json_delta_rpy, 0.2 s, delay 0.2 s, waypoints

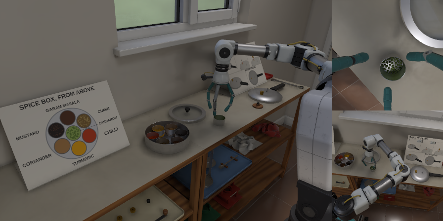R 558 -217 86, 0 1 -100, 41 -91 -1, 73, tips 0 -43 199, 38 21 200, -37 22 199. Base. Camera -109 709 656, 66 -59 -46, -66 -75 0

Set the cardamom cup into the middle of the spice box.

{"arm": {"position": {"x": -2.1, "y": -22.3, "z": -7.9}, "rotation": {"roll": -1.1, "pitch": -0.1, "yaw": -3.5}, "thumb": {"thumb_x": 0.0, "thumb_y": -0.2, "thumb_z": 0.0}, "index": {"index_x": -0.6, "index_y": 0.3, "index_z": 0.2}, "middle": {"middle_x": -0.3, "middle_y": 0.2, "middle_z": 0.0}}, "base": {"forward": 0.0, "left": 0.2, "turn_left": 0.0}}
